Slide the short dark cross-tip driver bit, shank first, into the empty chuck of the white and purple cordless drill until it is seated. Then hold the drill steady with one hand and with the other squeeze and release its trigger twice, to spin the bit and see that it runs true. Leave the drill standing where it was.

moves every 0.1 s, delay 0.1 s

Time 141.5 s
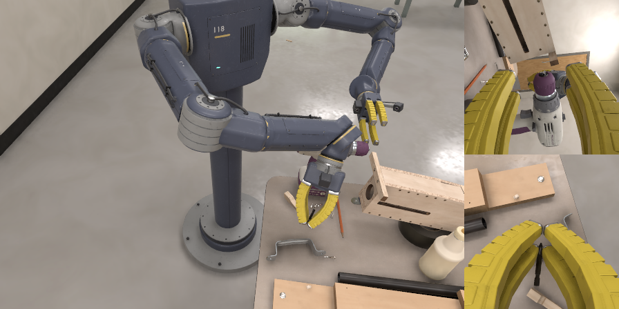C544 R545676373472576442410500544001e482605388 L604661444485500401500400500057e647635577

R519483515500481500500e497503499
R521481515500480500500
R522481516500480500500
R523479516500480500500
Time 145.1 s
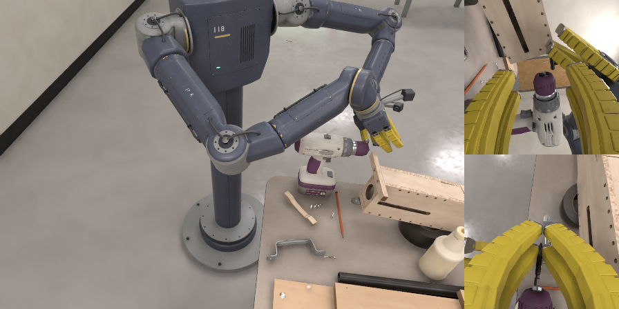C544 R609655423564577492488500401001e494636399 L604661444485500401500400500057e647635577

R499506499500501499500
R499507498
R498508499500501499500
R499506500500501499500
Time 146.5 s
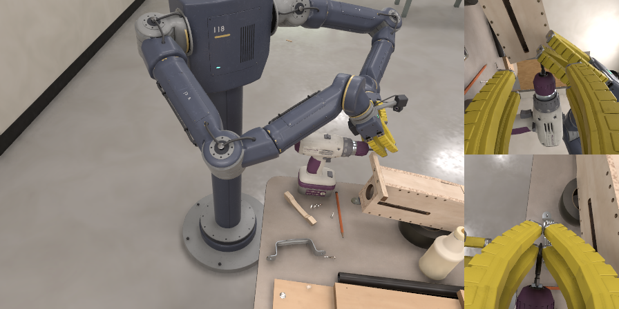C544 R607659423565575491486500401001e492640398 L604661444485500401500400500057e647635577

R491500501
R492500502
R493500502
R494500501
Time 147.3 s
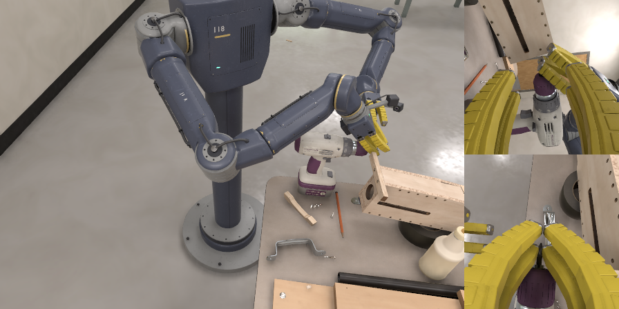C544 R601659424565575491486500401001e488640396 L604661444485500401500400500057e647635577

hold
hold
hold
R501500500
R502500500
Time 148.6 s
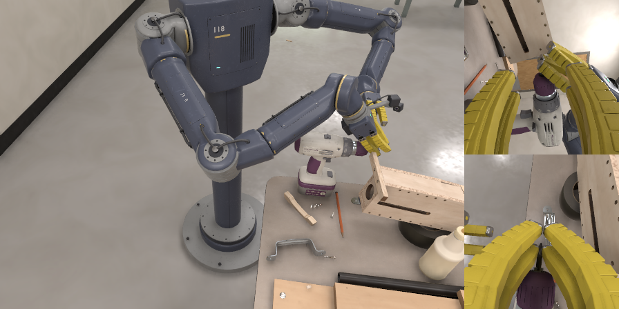C544 R602659424565575491486500401001e488641397 L604661444485500401500400500057e647635577

hold
R498500501
R497500501
R496500501
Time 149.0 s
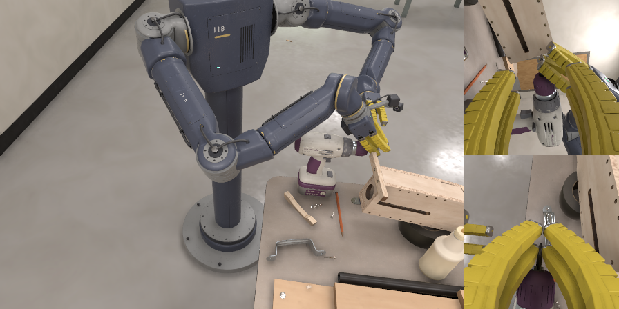C544 R602659424565575491486500401001e488641397 L604661444485500401500400500057e647635577

R497500500
R498500500
R497500501
hold
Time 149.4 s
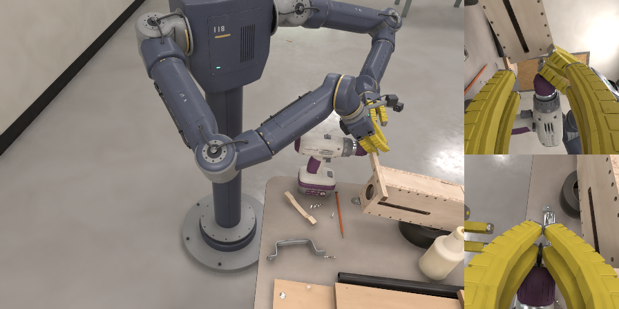C544 R601659424565575491486500401001e487641396 L604661444485500401500400500057e647635577

hold
hold
R499500500500500500510
R500500500500500500508
hold
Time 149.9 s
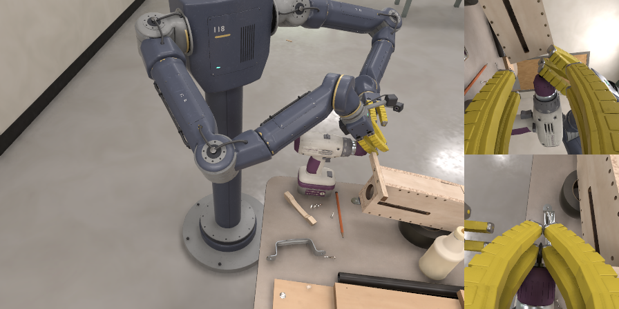C544 R601659424565575491486500401001e487641396 L604661444485500401500400500057e647635577

R501500500
hold
hold
R499497500
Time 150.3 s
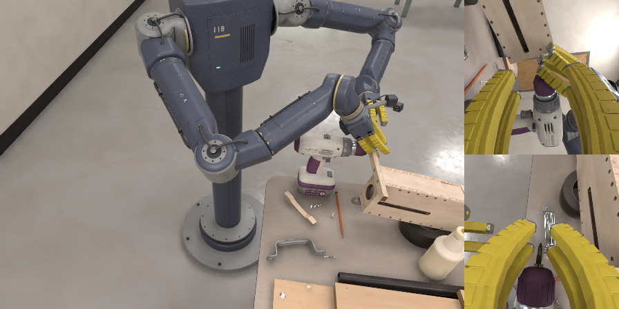C544 R601659424565575491486500401015e487641396 L604661444485500401500400500057e647635577

R499494500
R498488500
R497484501499500501500
R492483503496500503500
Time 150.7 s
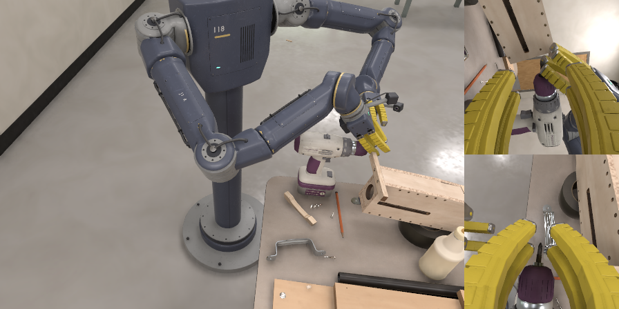C544 R601657424565575491486500401015e487639396 L604661444485500401500400500057e647635577

R487487506494500505500
R480491509491501507500
R476495510488502509500
R475498511487502511500
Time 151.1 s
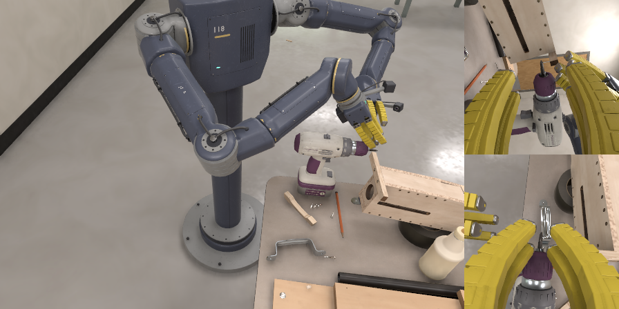C544 R595651426561578484486491401015e488630393 L604661444485500401500400500057e647635577

R477499510488502511500e510468500
R483499506491501508500e508475501
R489499504495501505500e505483501
R495500501498501503500
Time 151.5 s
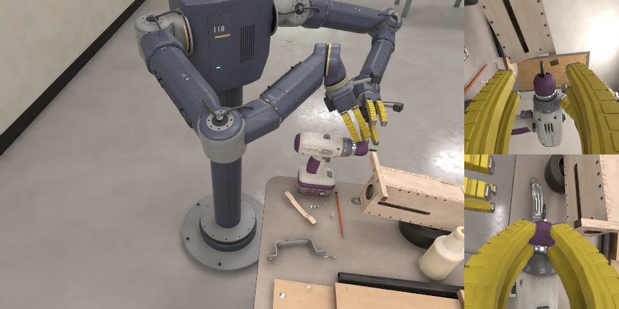C544 R586650429551580470486473405015e491618393 L604661444485500401500400500057e647635577

R498500501
hold
hold
R500500500500500500534 L500499498499502500460
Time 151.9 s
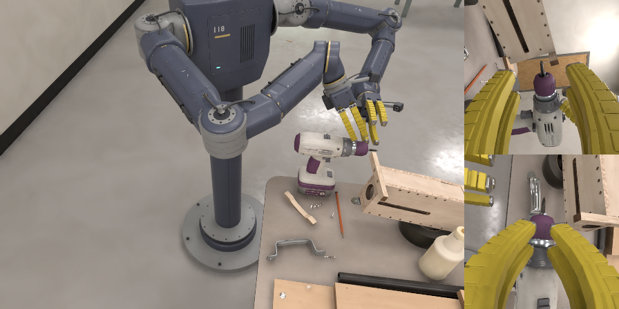C544 R585650430549581468486471405015e492615393 L604661444485500401500400500057e647635577

L500500496497505499460
L501500493495508499460
L501501491494509499500e500507492
L501501490494511499500e503503487
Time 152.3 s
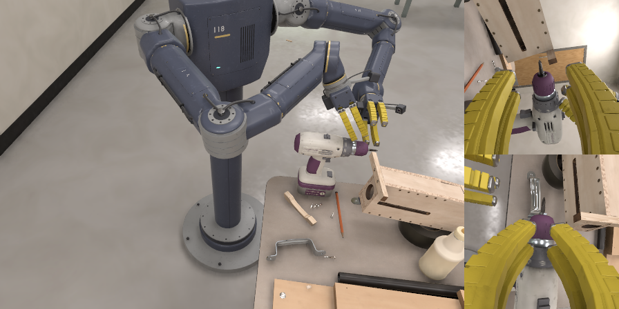C544 R585650430549581468486471405019e492615393 L604661442479496402499400504056e646637577

L501500489494513498467e505499482
L501501488493514498500e506499478
L501501486492516499500
L500502485491517499500
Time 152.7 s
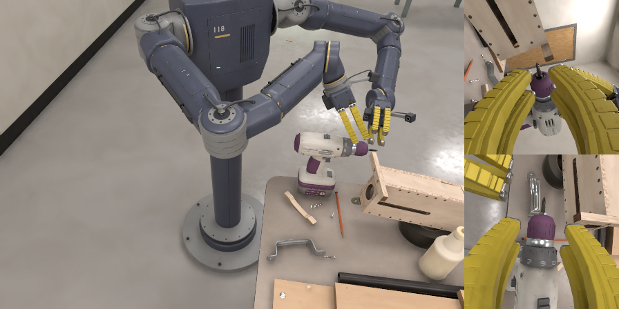C544 R585650430549581468486471405050e492615393 L605661438463488408498401513016e648637570

R501501500499500500500 L501502485491518498500
R502503499 L500501486491518498500
R504507498498500501500 L501501485491518498500
R506511497497500501500 L500501485491518498500
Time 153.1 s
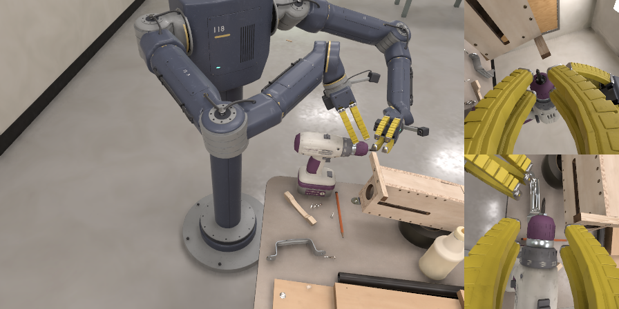C544 R585651430549581467486470406050e492615393 L606662432441478422501404527015e650640556

R508513496497499501500 L499501486493515498500e498507461
R508514495498499500500 L496499488495511499500
R507513494 L493497489497507499500
R507513494499500500500 L490497490
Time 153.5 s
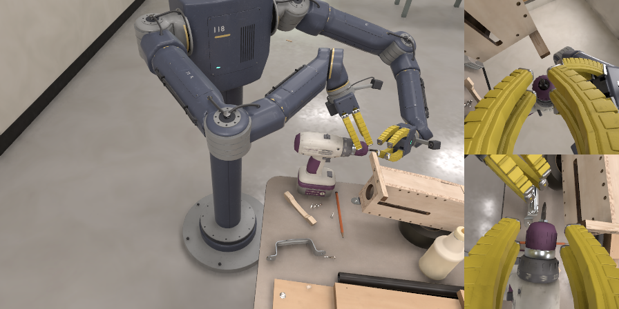C544 R588656428548580464487467407050e494619395 L605662426425473439505407536015e649643541

R506511494 L489496492
R504507497 L489496493
R502504499 L492496494
L494498495
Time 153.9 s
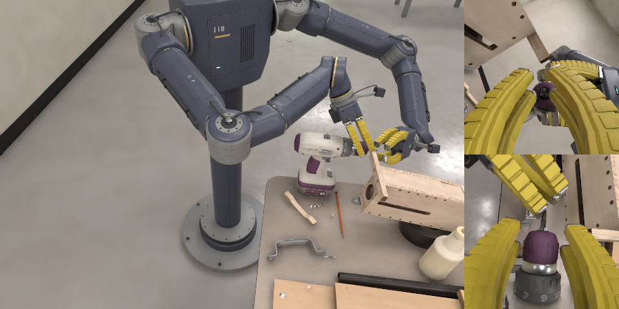C544 R591660426548580464487466407050e495622395 L601661422423473442505407537015e649644537

L497499497
hold
hold
R500500499500500500483 L500500500500500500484
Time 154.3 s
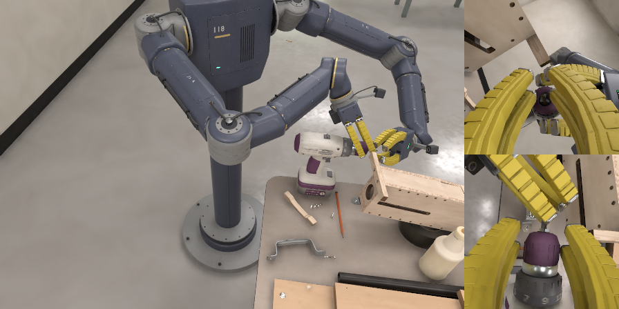C544 R591660426548580464487466407050e495623396 L599660421424473442505407537015e649645536

L499500500
R500499498
hold
hold
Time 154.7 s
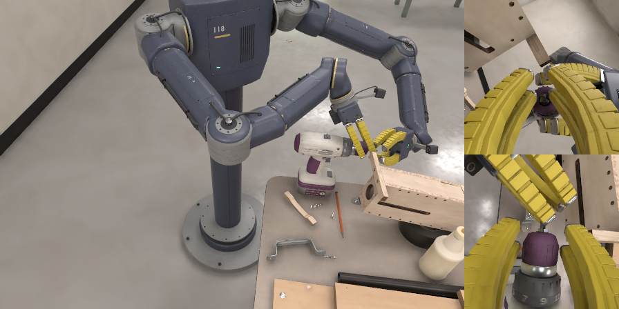C544 R591660425548580464487466407048e494623395 L599660421424473442505407537011e649645536

hold
hold
L499500500
R500500500500500500492
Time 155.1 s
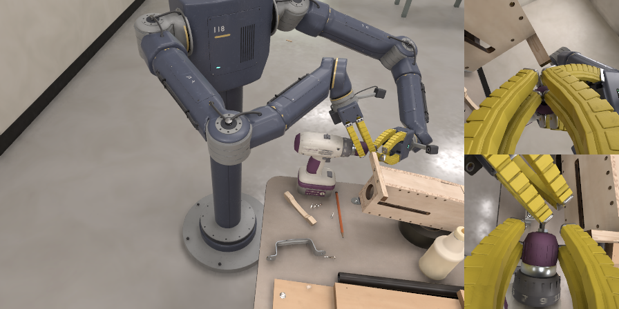C544 R591660425548580464486466407039e494623395 L599660421424473442505407537001e649645536

hold
hold
R500500500497500500500
R500500500494500501500
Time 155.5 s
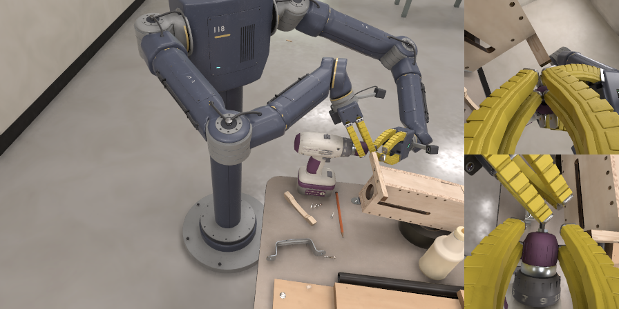C544 R591660425548580463486465407039e494623395 L599660421424473442505407537001e649645536

R500500500490500502500
R500500501488499502500e512494506
R500500501487499502500e513494507
R500500501488499503500e513493507
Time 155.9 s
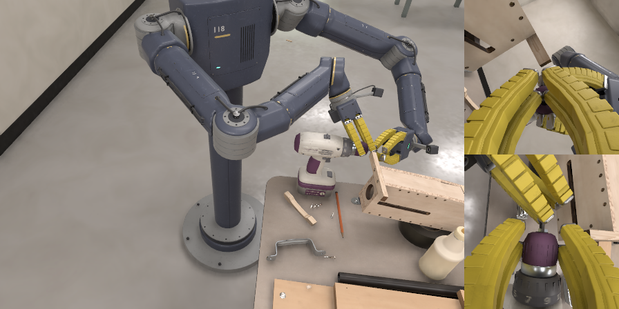C544 R591660425547574452486452413039e498620397 L599660421423473442505407537001e649645536

R500500501490499503500
R500500501492500502500
hold
hold
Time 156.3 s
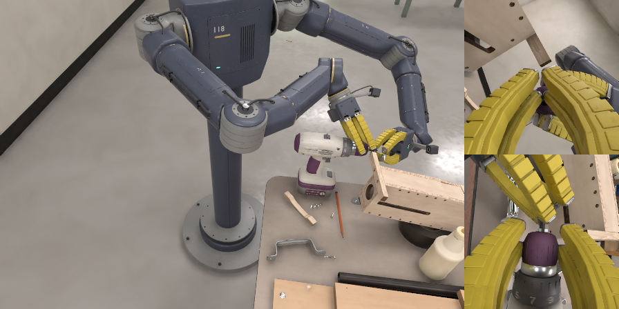C544 R591660426545568442488441421039e502618400 L599660421423473442505407537001e649645536

hold
R500500500499499500500
R500500500497499501500
R500500500496500501500
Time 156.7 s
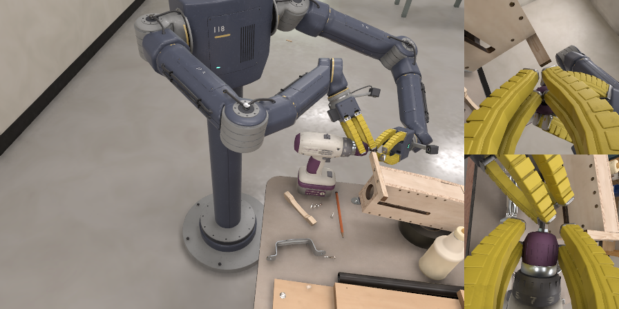C544 R591660426545568442488440421039e503618400 L599660421424473442505407537001e649645536

R500500501497500501500
R500500501498500501500
R500500501498499501500
hold
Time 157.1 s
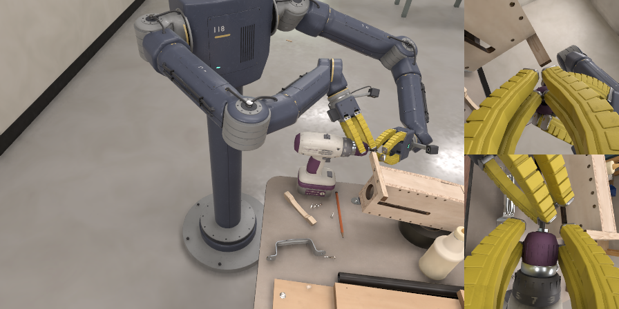C544 R591660426544566439488437423039e504617401 L599660421423473442505407537001e649645536

R500500501498500500500
hold
hold
R500500500499500500500
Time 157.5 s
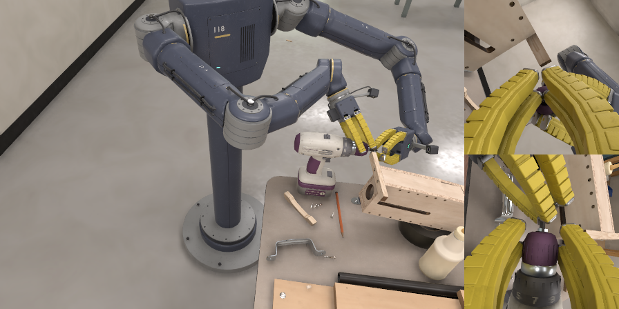C544 R591660426544565438488435425039e504616401 L599660421423473442505407537001e649645536

R500500500498500501500
hold
R500500500498500500500
hold
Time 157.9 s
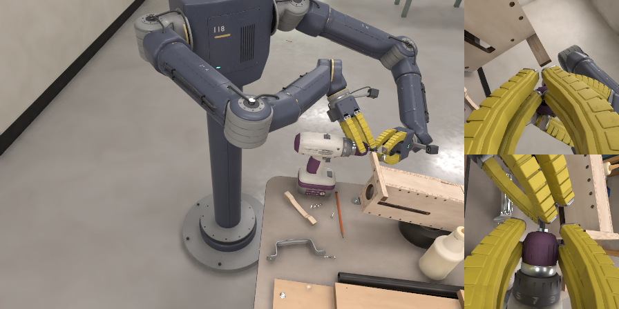C544 R591660426544564437489434426039e505616402 L599660421423473442505407537001e649645536

R500500500498500500500
hold
R500500500498500501500
R500500500498500501504
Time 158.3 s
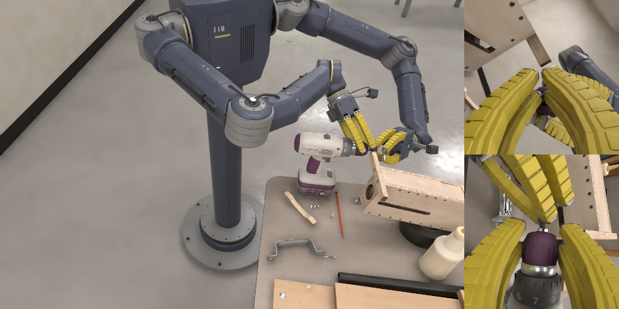C544 R591660426544563435489433427038e505616402 L599660421423473442505407537001e649645536

hold
hold
hold
hold
